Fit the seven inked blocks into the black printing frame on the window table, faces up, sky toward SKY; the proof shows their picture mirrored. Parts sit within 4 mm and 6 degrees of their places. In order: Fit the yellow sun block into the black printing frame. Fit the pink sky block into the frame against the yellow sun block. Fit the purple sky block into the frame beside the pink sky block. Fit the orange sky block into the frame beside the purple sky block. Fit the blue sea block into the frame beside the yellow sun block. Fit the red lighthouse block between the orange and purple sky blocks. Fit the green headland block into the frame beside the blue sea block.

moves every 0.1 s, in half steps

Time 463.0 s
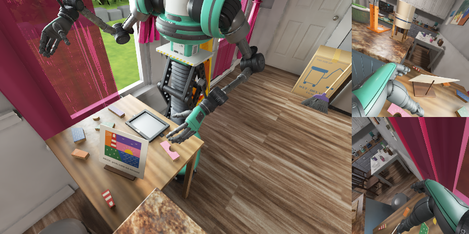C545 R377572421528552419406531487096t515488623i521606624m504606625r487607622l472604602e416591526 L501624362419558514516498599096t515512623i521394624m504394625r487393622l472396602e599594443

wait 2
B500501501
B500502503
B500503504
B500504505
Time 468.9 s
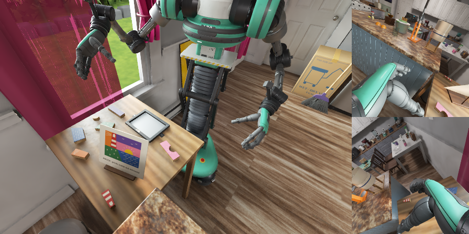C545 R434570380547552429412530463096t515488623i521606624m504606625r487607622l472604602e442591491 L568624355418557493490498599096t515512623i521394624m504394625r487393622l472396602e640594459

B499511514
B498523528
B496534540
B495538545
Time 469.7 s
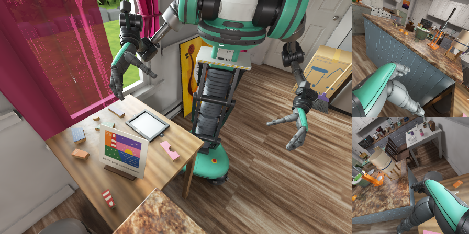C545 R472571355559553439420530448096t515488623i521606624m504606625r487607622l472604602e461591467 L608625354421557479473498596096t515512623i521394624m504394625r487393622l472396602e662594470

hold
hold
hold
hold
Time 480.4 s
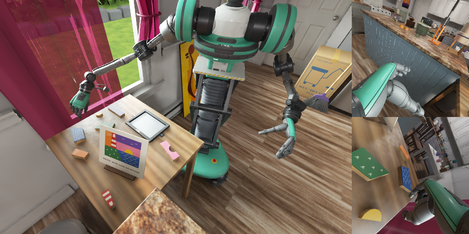C545 R373666420467594504484499401022t515521625i515572626m506544574r490540566l478539560e455601489 L606640355421558479473498596096t515512623i521394624m504394625r487393622l472396602e660611470

R561496546499470502500
R575506560500464500500
R569514558500466500500
R545512536500478500500
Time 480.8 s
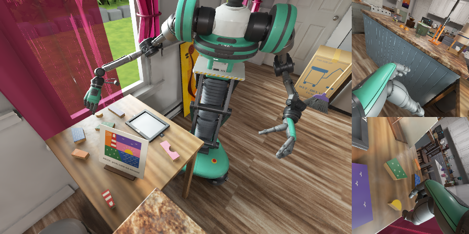C545 R387668432466594495508498400022t515521625i515572626m506544574r490540566l478539560e463602504 L606640355421558479473498596096t515512623i521394624m504394625r487393622l472396602e660611470

R517506514
R502502501501498498500
hold
R500502500
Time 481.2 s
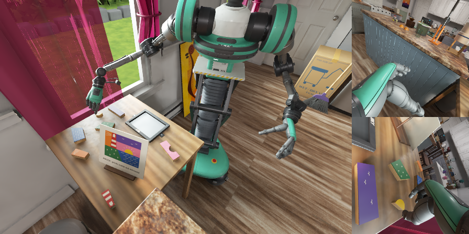C545 R388668432467594495510499401022t515521625i515572626m506544574r490540566l478539560e464603506 L606640354421558479473498596096t515512623i521394624m504394625r487393622l472396602e660611470

R501516498500500497500
R501532498
R501542498501500498500
R501540498
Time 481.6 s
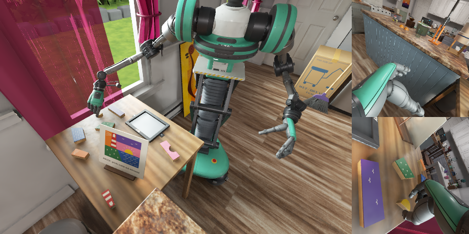C545 R388675432468595496510499401022t515521625i515572626m506544574r490540566l478539560e464604503 L606640355421558479473498596096t515512623i521394624m504394625r487393622l472396602e660611470

R501528498
R502514501
hold
hold
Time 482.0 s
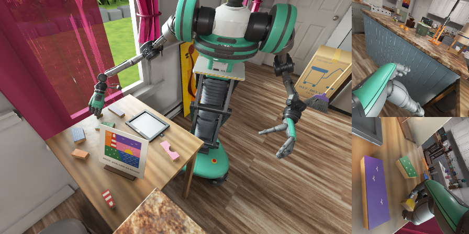C545 R388678432468595496510499401022t515521625i515572626m506544574r490540566l478539560e464606501 L606640355421558479473498596096t515512623i521394624m504394625r487393622l472396602e660611470

hold
hold
R500472500
R501446496
R510440475
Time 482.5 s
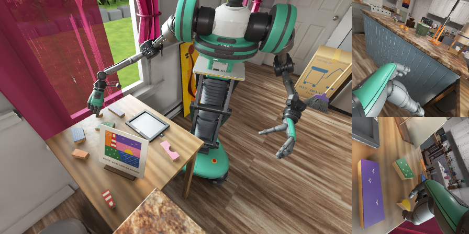C545 R388672432468595496510499401022t515521625i515572626m506544574r490540566l478539560e464604503 L606640355421558479473498596096t515512623i521394624m504394625r487393622l472396602e660611470

R516448451
R492446443
R463446450
R446462475
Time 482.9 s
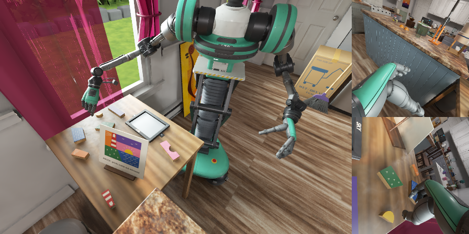C545 R386661421468595496510499401022t515521625i515572626m506544574r490540566l478539560e459600500 L606640355421558479473498596096t515512623i521394624m504394625r487393622l472396602e660611470

R447484499
R467496509
hold
hold
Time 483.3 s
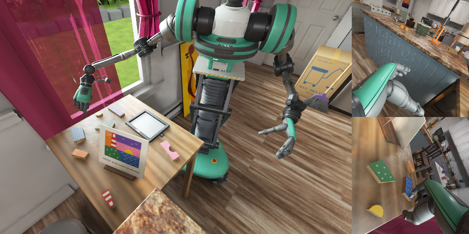C545 R379659422468595496510499401022t515521625i515572626m506544574r490540566l478539560e455599495 L606640355421558479473498596096t515512623i521394624m504394625r487393622l472396602e660611470

hold
R519514521
R536530542
R543544552499502502500
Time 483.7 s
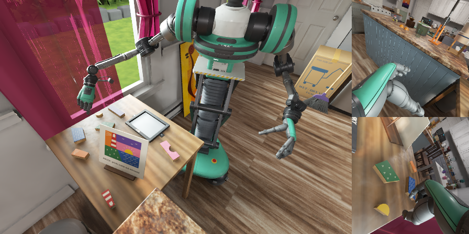C545 R383662426468595496510499401022t515521625i515572626m506544574r490540566l478539560e459600500 L606640354421558479473498596096t515512623i521394624m504394625r487393622l472396602e660611470

R536544547
R523530529
hold
hold
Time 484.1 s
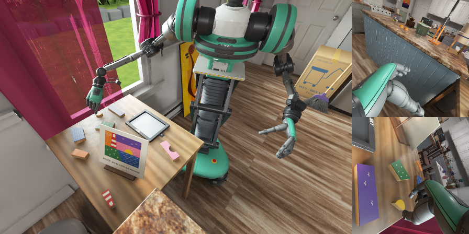C545 R388668432467594495509498400022t515521625i515572626m506544574r490540566l478539560e464603505 L606640355421558479473498596096t515512623i521394624m504394625r487393622l472396602e660611470

hold
R500500500
R502508501
R501524498
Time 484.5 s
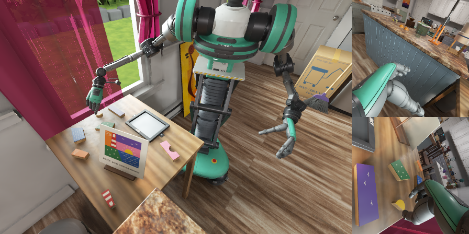C545 R388669432467594495509498400022t515521625i515572626m506544574r490540566l478539560e464603505 L606640355421558479473498596096t515512623i521394624m504394625r487393622l472396602e660611470

R501536498501498498500
R501542498
R500536500500500500500
R500522500
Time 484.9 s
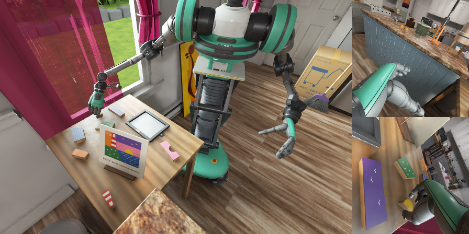C545 R388676432468595496510499401022t515521625i515572626m506544574r490540566l478539560e464606501 L606640355421558479473498596096t515512623i521394624m504394625r487393622l472396602e660611470

hold
R500500500
hold
hold
Rt500506500i500494500
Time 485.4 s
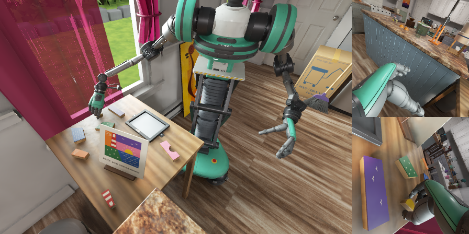C545 R388678432468595496510499401022t515521625i515572626m506544574r490540566l478539560e464606501 L606640355421558479473498596096t515512623i521394624m504394625r487393622l472396602e660611470

Rt500512500i501488500
Rt500512500i501487500
Rt500504499i500495499l500500499
Rt501508497i501492497m500500498r500500498l500500498
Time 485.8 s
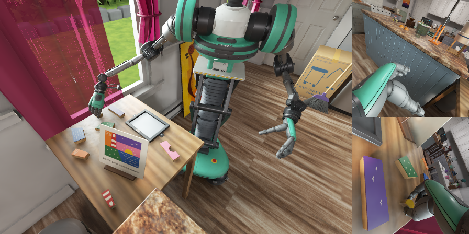C545 R388678432468595496510499401008t515530625i515563626m506544574r490540566l478539559e465606501 L606640355421558479473498596096t515512623i521394624m504394625r487393622l472396602e660611470

Rt501515495i502486495m500500497r500500497l501500497
Rt502517495i503485495m500500497r500500497
Ri502485495m500500497r500500497l501501497
Ri502484495m500500497r500500497
